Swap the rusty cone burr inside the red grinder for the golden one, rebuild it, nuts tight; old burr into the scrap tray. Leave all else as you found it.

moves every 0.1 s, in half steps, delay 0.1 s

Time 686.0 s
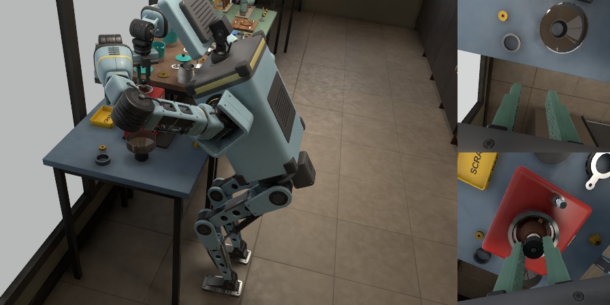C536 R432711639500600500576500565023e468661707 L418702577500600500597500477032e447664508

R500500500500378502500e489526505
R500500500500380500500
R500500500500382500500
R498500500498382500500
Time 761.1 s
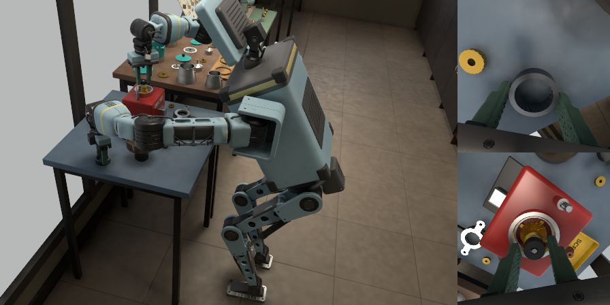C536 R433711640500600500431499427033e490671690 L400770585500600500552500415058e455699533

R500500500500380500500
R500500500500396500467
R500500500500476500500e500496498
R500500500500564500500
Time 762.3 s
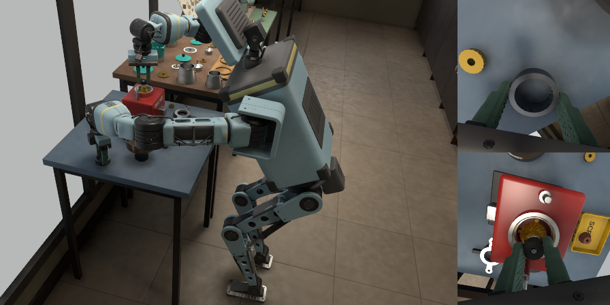C536 R432711639500600500400500499023e491668689 L400770584500600500552500415058e455699533

R502502501500610498500
R502502501500610498500
R502502501500610498500e507482496
R502502501500610498500
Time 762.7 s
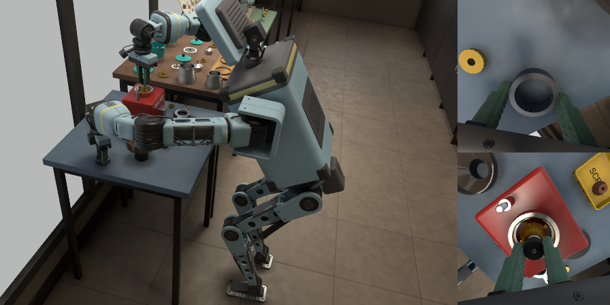C536 R432711639499600500432500573023e492665688 L400770584500600500552500415058e455699533

R502502501500610498500
R504502501500610498500
R504502501500610498500
R504504501499610496500
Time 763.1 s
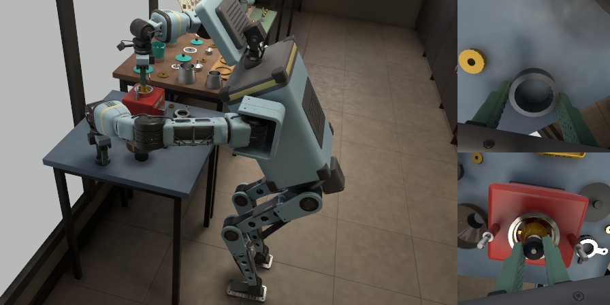C536 R432711639499600500508500600023e493662688 L400770584500600500552500415058e455699533

R504504499499610496500e507480488
R504504499500602498500
R500502502502564500500
hold
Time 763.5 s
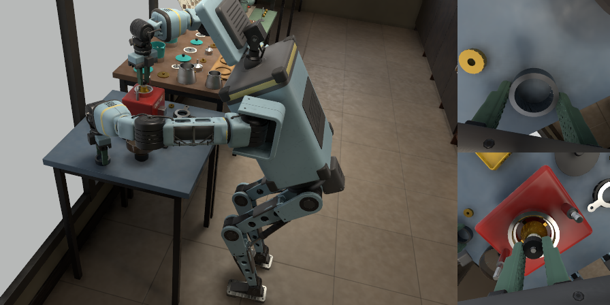C536 R433711639499600500574501567022e494659686 L400770584500600500552500415058e455699534

hold
hold
R500504502500542498500
R502504501500584498500
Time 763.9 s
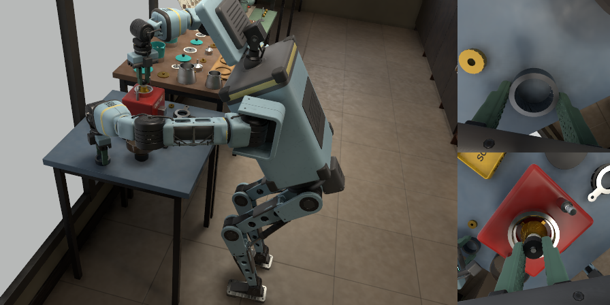C536 R432711639500600500579500561022e494658685 L400770584500600500552500415058e455699533

R502504501501600498500
R501504504501596498500
R503502503502564500500
hold
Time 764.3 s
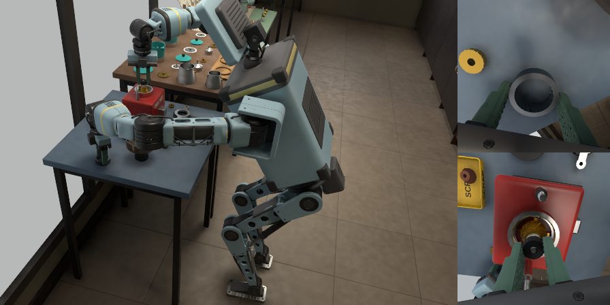C536 R432711639500600500600500499024e496656684 L400770584500600500552500415058e455699533

hold
R502502500500500498500
hold
hold
R504502499500532498500
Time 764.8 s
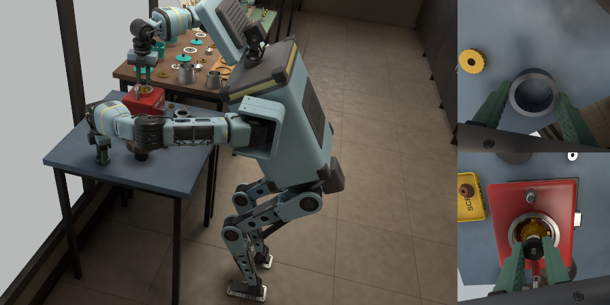C536 R432711640500600500600500494023e496656684 L400770584500600500552500415058e455699533

R504502499500564498500
R504502499501574498500
R502502500501572498500
R502502500500550500500
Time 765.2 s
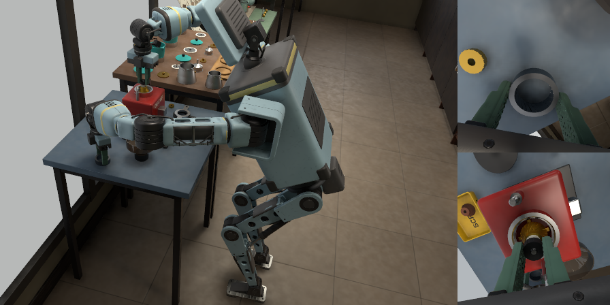C536 R432711640500600500589500454023e497654682 L400770585500600500552500415058e455699533

R502502500500520500500
hold
hold
R502502500500502498513 L500478500
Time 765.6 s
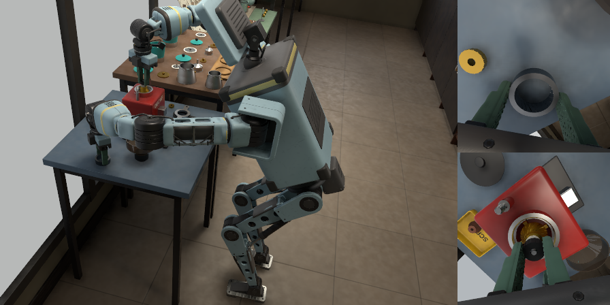C536 R432711640500600500581500441023e497653682 L400770585500600500552500415058e455699533

R502498500 L500454500
R502480500500502500500 L498424500e500460498
R503460503500498500540 L500402500e505446495
R520452522500480500540 L500382500e504444499
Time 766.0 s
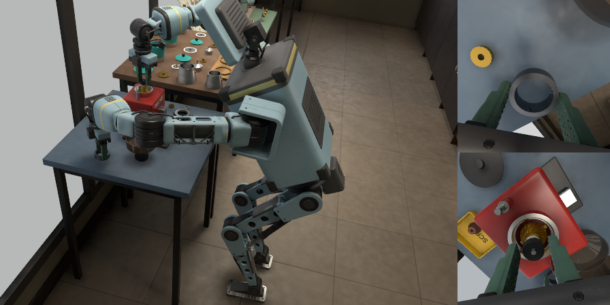C536 R433709640500600500580500441043e498652681 L400758585500600500552500415058e456691532

R539456544500460500540 L500374500e505442505
R562474570500438500530e537488602 L503374505e507442511
R576492587498420500500e535524640 L507372513e509442519
R580508594498410500500e538544643 L514380525e509444529
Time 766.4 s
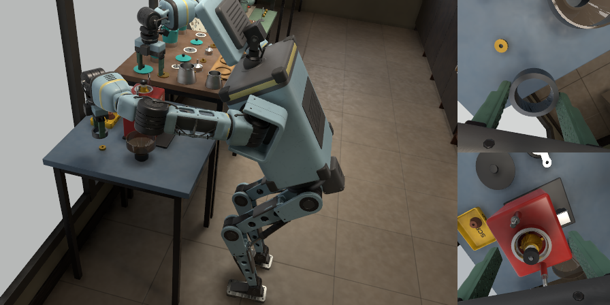C536 R443701651500600500596500473095e505651702 L400731585500600501552501415058e458679534

R577520591500404500500 L524386542e509446537
R573536581500400502500 L537398559e509448547
R567554573500400500500 L547418575
R556572563502398500500 L555440592500498500500
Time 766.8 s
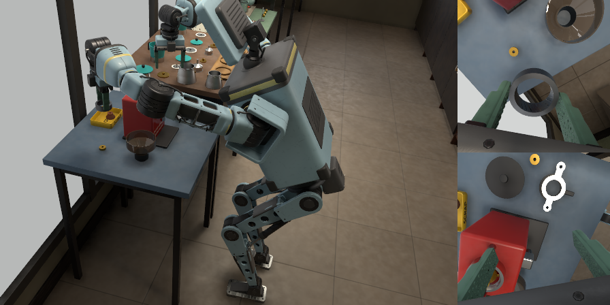C536 R459707669499600500590501544095e516660726 L407708595500600500552501415058e460668543

R543586549502398500500 L561464603
R531598534500400500500 L564482606e509480566
R520608522500402500500 L564492606e512482569
R511616512500402500500e498558519 L564498604e511490573
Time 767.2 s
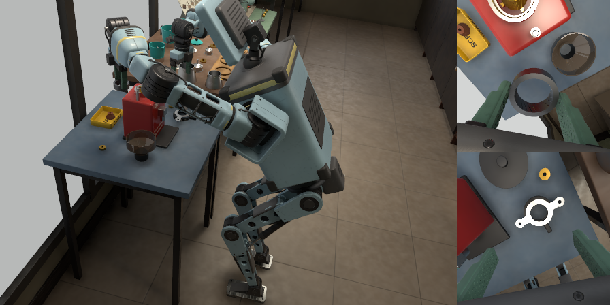C536 R468727679500600500535500594095e520675737 L420701618500600500553500415058e462663557

R505620503500402500500e490558511 L560500599e515494571
R502618500500412500500e487556505 L545500576
R501614498500424500500 L530500550
R500586498500446502500 L516500523
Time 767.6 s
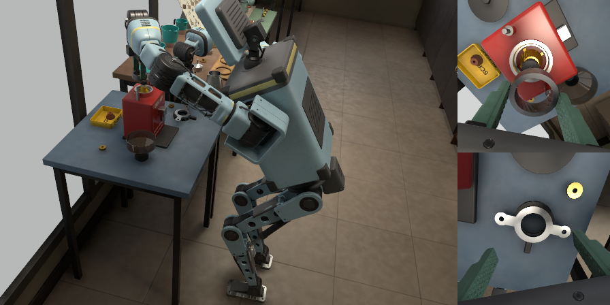C536 R469753680501600500468500595095e517687738 L431700637500600500553500415058e465662570

R500558500500466502500 L506500507
R500528500
R500510500500496500500
hold
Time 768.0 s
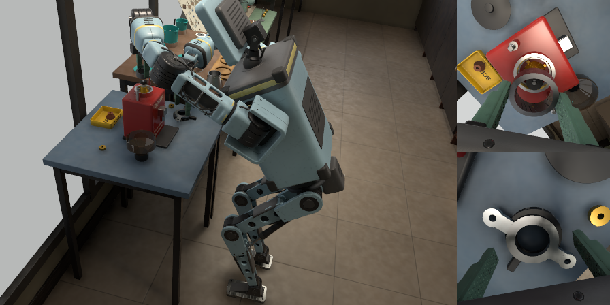C536 R469764680500600500448500585095e516691738 L433701639500600500553500415058e465662571

hold
hold
hold
R502516500 L500520498
R504532499 L500542498
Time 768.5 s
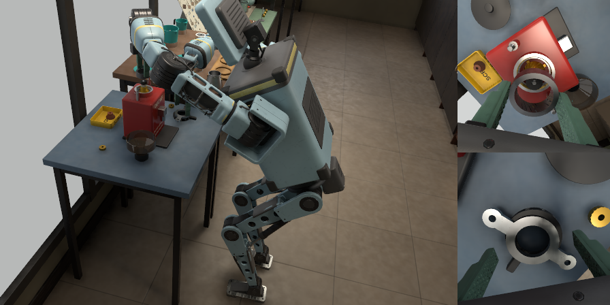C536 R469766680500600500447500585095e516692738 L433702638500600500553500415058e464663570

R504536499 L498554499
R500530500498500500500 L498550500
R500522500 L500544500
R500512500 L500534500
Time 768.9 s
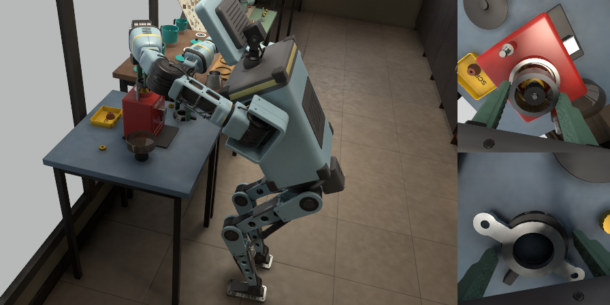C536 R469772680500600500447500585095e516696738 L433713638500600500553500415058e462668568

L500524500
R500502500 L502516500
L502508500
L500502500
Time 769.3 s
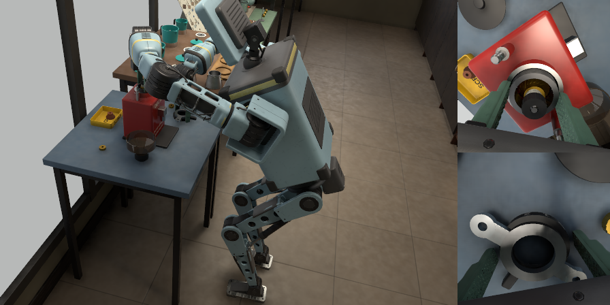C536 R469773680500600500447500585095e516696738 L433717638500600500553500415058e461670567

R500500500500500500460
R500500500500500500460
R500500500500500500460
R500500500500500500490
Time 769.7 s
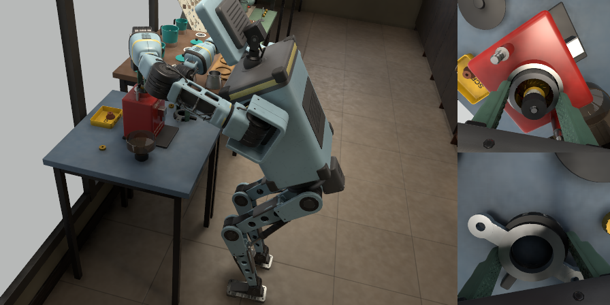C536 R469773680500600500447500585079e516696738 L433717638500600500553500415058e461670567

R500500500500500500490
R500500500500500500490
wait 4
R500478500e500482498 L500502500500500500514
R500454500 L500498500
R500428500 L500478500e507484504
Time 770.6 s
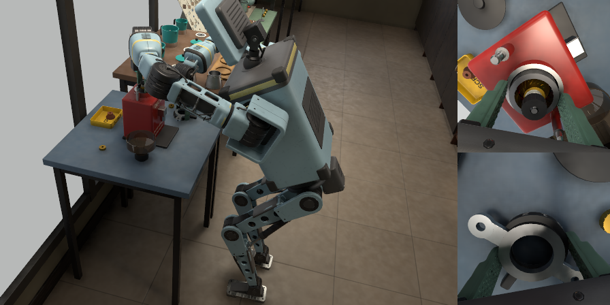C536 R469768680500600500447500585079e516693738 L433717638500600500553500415072e461670567

R500410500 L498456499500500500467e512474507
R500400502502500500500 L484438485500494500500
R500398500 L466434469500488500500
R498400499 L437456443500484500500
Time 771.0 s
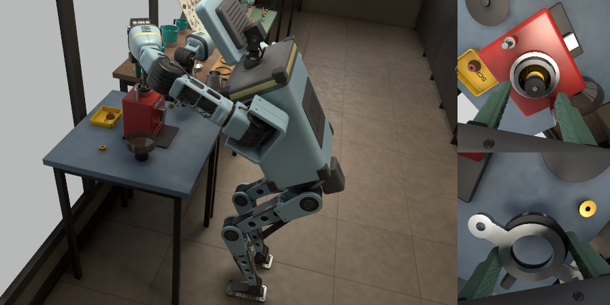C536 R470747680500600500447500585079e519684739 L429705635500600500556500417042e463665568

R496400499e506454492 L415486421500478500500
R490402494500498500500e501450485 L405500412500474500500
R486406485e493454479 L405500414498474500500
R481418480e483462473 L416504421498476500500
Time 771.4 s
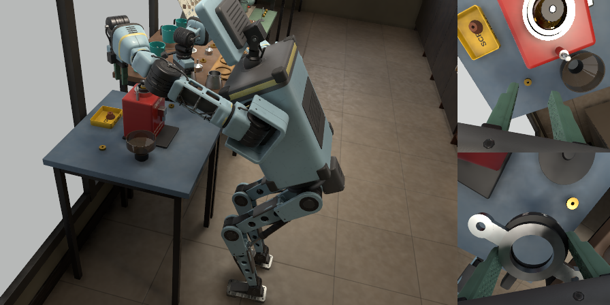C536 R468726678500600500447500585079e519674736 L409703617500600500570500429039e461667564

R478430476e478466468 L427508433500478502500
R470436468 L438526445500476502500
R458440454 L458572463498474500500
R447444443 L477610481498472500500
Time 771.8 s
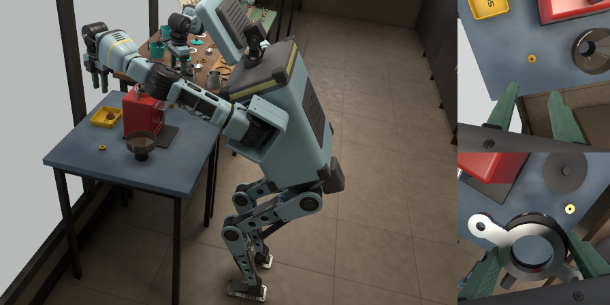C536 R461711671500600499447500585079e513667728 L397711605500600500582500443039e459673564

R439456434502498500500 L490628492500470502500e478548452
R436470429 L498630499500470502500e484548461
R435484427 L502630501500472500500e486554475
R433492425 L502628501500476500500e490556486
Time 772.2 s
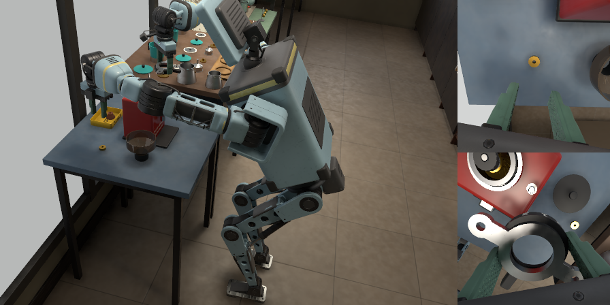C536 R448704656501600500446500584079e501663709 L395739604500600500593500463039e455684556

R431498426 L500624500500478500500
R439502432 L500610500500482502500
R452502446 L500582500502488501500
R467502465 L500552500500494500500
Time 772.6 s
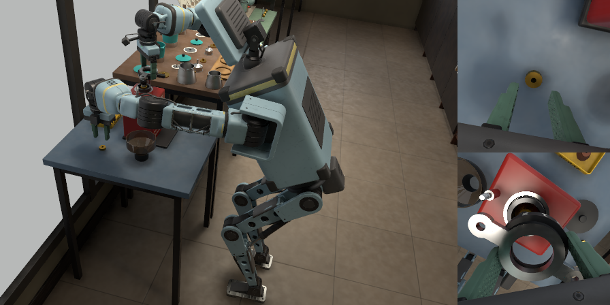C536 R435704641500600500446500584079e493664690 L395763604500600500597500476039e454696556

R484500485 L500522500500498500500
hold
hold
hold
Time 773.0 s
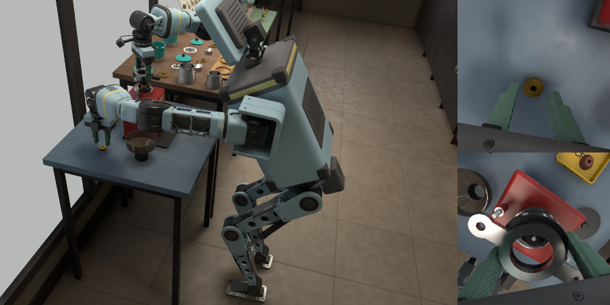C536 R433704639500600500446500584079e492664687 L395766604500600500597500477039e454698556

R499516502 L500512500
R499532502498498500500 L498524500
R499540502 L498528500
R500536502 L500522500
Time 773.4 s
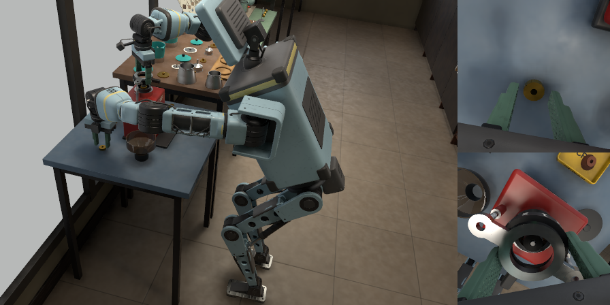C536 R432709640500600500445500584079e491667689 L395770604500600500597500477039e454701557

R504530499 L502516500
R506526499 L500508500
R504522499 L500504500
R502520501
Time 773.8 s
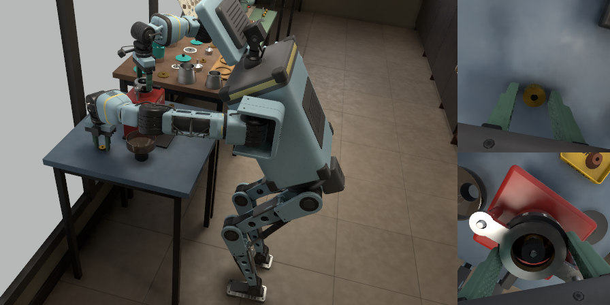C536 R433715640500600500445500584079e490670691 L395772604500600500597500476039e454702557

R500516500
R500510500
R500506500 L500500500500500500461
hold
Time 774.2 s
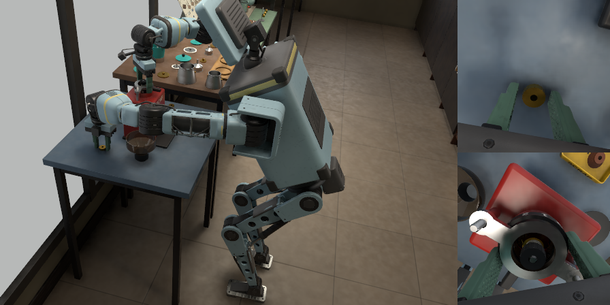C536 R433717640500600500445500584079e490671692 L395772604500600500597500476032e454702557

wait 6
L500502502
hold
hold
L500502500
hold
R500508500502500500516 L500498500
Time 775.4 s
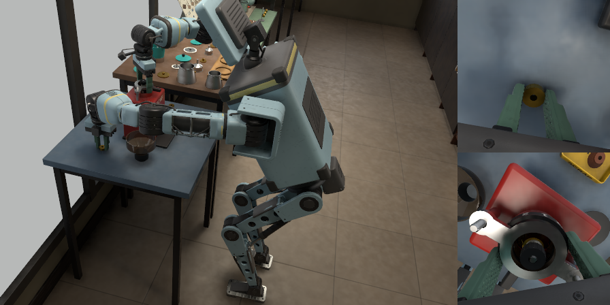C536 R433717640500600499445500584079e490671692 L395772604500600500597500477026e454702557

L500480500
R500504500 L498456500
R500476500 L498424500500502500500e502450491
R500454500 L502398500500506500500
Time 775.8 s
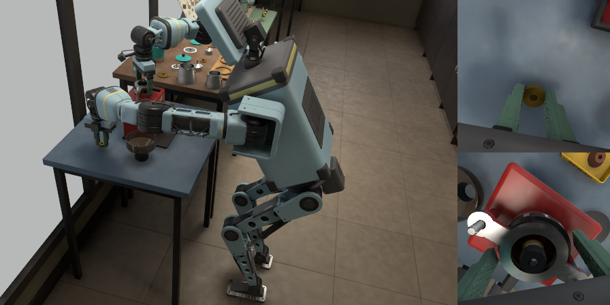C536 R433716640500600500445500584095e490670691 L395763604500600500597500476026e454696556

R500446500e509470486 L504382501500512500500
R505454511500498500460 L509378504500514500500
R524484566500490500460 L519378512500514498500
R545516627500480500460 L531384519500514498500
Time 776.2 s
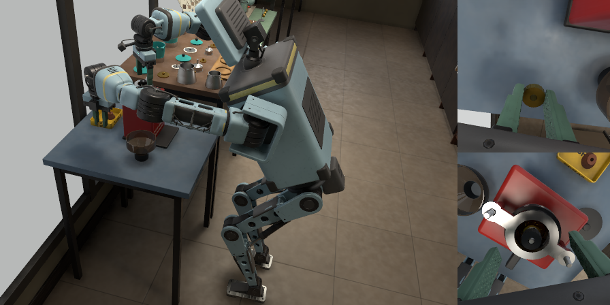C536 R435708645500600500442499582072e493665695 L397737605500600501594500467026e455683554

R551536646500472500467 L544392529498514500500e515438501
R548542633500468500500 L555394532498514500500e517436502
R544548615500466500500 L567404538500516498500e520442506
R541560610500464498500 L576414544501514498500
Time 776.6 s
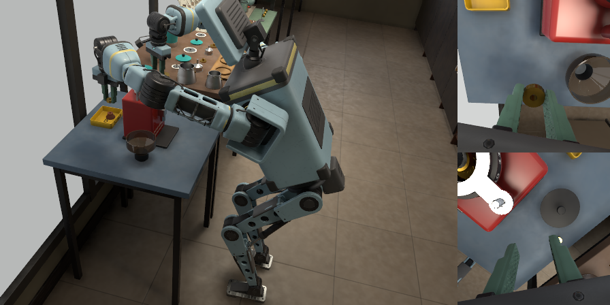C536 R446716674499600500425499567039e506671722 L409714612500600500590500456026e459670555

R537580602500464498500 L583426548500512500500
R531592589500464500500e553550566 L583436548500512500500
R527606572502464500500e543548549 L569454539500508498500
R521616553502466500500e531552536 L548472528500504498500
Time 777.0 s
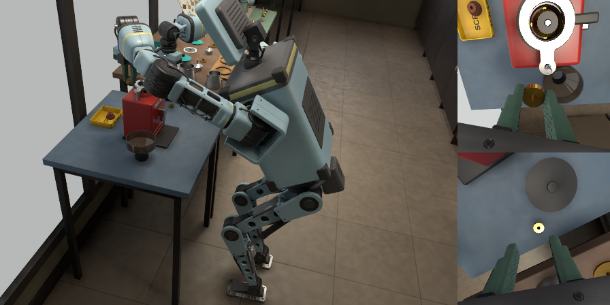C536 R453736694500600500410500544039e517682737 L426700622499600500586500449026e463661556

R512624534500470500500e518556523 L524488515e504494507
R507622519500474500500e507554511 Le502496500
R502600508500482500500e499540502
R500570502500488500500e493530497
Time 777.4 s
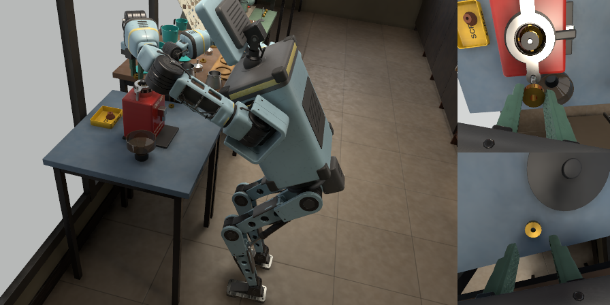C536 R455762699501600500403501526039e519694740 L429698624500600500585500448026e463660557

R500534498
hold
R500498500 L500496500
hold
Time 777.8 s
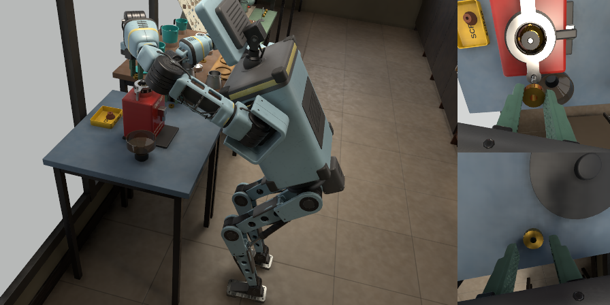C536 R455766699500600500403500523039e518696740 L429698624500600500585500448026e463660557

R500502500 L498500499
R500512498 L483510490
R499522496 L462522478500496500500
R500526498 L435542462500492500500
R498522500 L414560451500488500500
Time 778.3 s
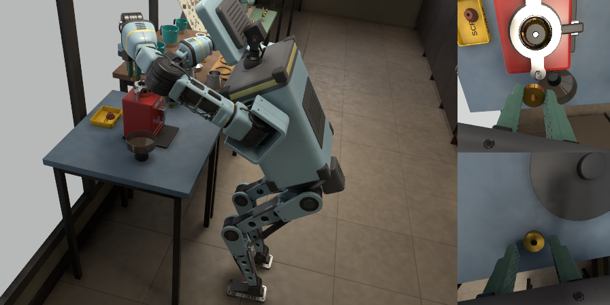C536 R455769699500600500403500523039e518697739 L424701621500600500586500450026e462664556

R500516500 L409578448500486500500
R500510500500500500461 L417590452500484502500e482546494
R500504500 L429602459500484502500
L438610465500484502500
